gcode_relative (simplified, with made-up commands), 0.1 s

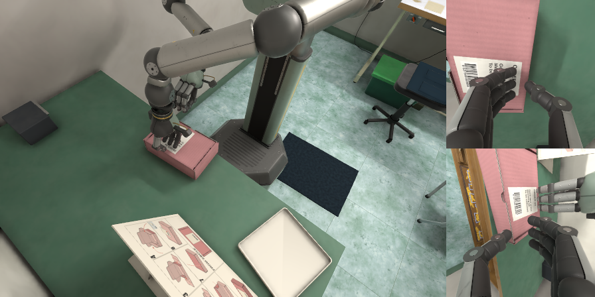R 452 -103 899, 76 19 -63, 63 1 77, 27, tips 0 -24 145, 23 21 146, 0 21 147, -23 21 146. L 599 -40 877, 7 0 -100, 99 12 7, 14, tips 0 16 145, 23 -16 148, 0 -16 148, -23 -15 147. Base. Camera 867 364 1577, -46 -30 -84, -63 78 7

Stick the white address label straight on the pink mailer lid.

T1 G91 G1 X-3.3 Y-18.2 Z4.6 A1.2 B1.0 C0.8 S26.5
T2 G91 G1 X-6.9 Y-1.2 Z-3.2 A0.0 B0.0 C0.0 S13.4
T2 M100 (middle) 0.0 1.1 -0.5
